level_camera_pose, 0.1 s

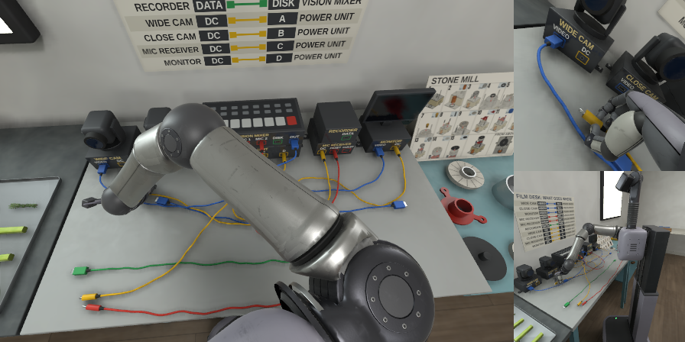R -337 616 328, -21 98 1, 6 0 100, 1, tips 15 29 90, 16 48 91, 5 37 60, -8 34 54. Base. Head -34 56. Camera 625, 0 83 56, 100 0 0
R416654332479598501506500600001t500500500i500500500m500500500r500500500 B500500500 E500500

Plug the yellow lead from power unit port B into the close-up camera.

R426645331479598503516500599000t504522485i504479482m500500497r500500498
